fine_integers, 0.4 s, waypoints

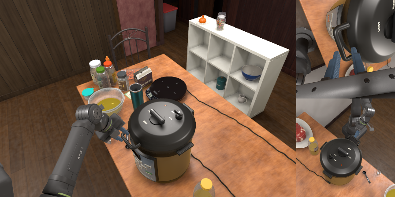R 266 186 408, 45 3 -89, 89 10 45, 28. Camera 149 -377 1115, 31 68 -67, 88 -47 -8
26553,18644,40752,18578,20680,4760,2769

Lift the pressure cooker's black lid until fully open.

25518,18553,39618,18488,20641,5185,2769
